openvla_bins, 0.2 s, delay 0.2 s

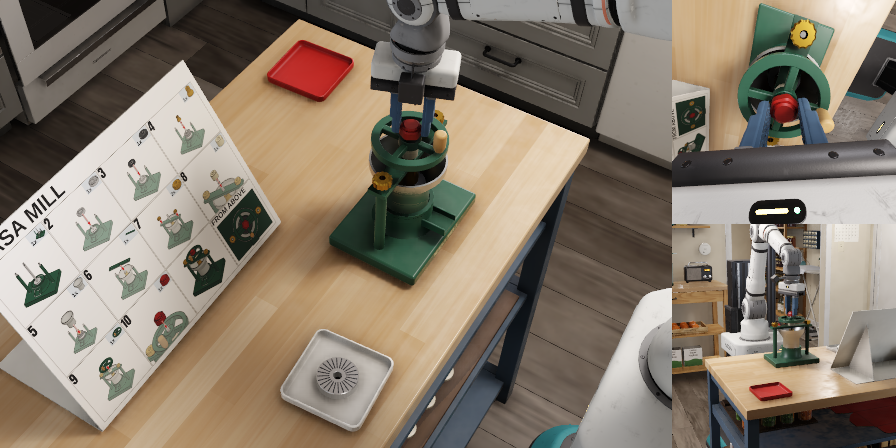R 104 -138 1287, 0 64 77, 98 15 -13, 30. Base. Camera 1116, 0 -64 -77

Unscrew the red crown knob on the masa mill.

128 128 128 129 77 67 42 128 128 128
